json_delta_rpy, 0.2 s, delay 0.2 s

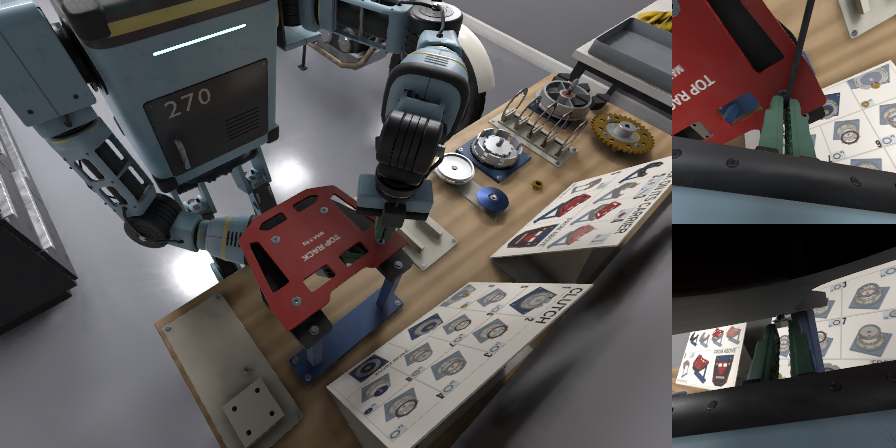R 516 84 164, 80 43 41, 47 -88 0, 11. L 521 85 254, 1 -1 -100, 69 72 0, 4. Base. Camera 717 -216 771, -42 39 -82, 63 77 5

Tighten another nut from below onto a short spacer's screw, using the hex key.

{"right": {"grip": 0.24}, "left": {"position": {"x": -0.6, "y": -0.2, "z": -0.2}, "rotation": {"roll": -0.2, "pitch": 0.0, "yaw": 24.2}, "grip": 0.00}}
